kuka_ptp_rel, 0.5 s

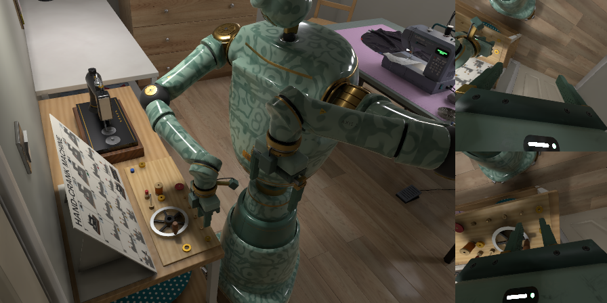R joints 75 4 -101 93 97 -95 133, 362 47 93, 0 1 -100, 22 98 1, 33. L joints 138 62 -115 131 147 -107 98, 338 258 381, 0 0 -100, 0 100 0, 110. Torso joints 363. Base. Camera 802 599 940, -53 -57 -63, -77 64 7

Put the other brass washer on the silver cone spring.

R: PTP_REL {A1 -5.99, A2 -4.78, A3 -1.36, A4 -10.42, A5 -5.90, A6 4.60, A7 -5.33}
L: PTP_REL {A1 -0.01, A2 0.08, A3 -0.01, A4 0.00, A5 -0.02, A6 -0.02, A7 -0.04}
